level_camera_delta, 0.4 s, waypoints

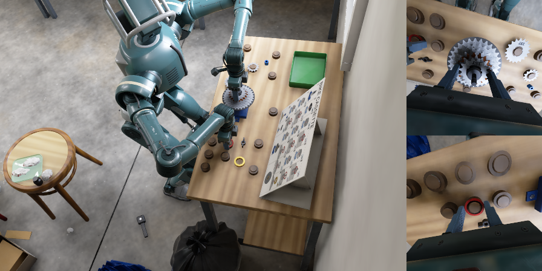R -83 1434 875, 0 100 0, 25 0 97, 44. L -28 1337 1060, 1 100 -1, 24 1 97, 66. Base. Camera 1462, -11 84 53, 99 13 0

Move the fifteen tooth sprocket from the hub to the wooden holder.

R500499500500500500507 L500499500500500500490
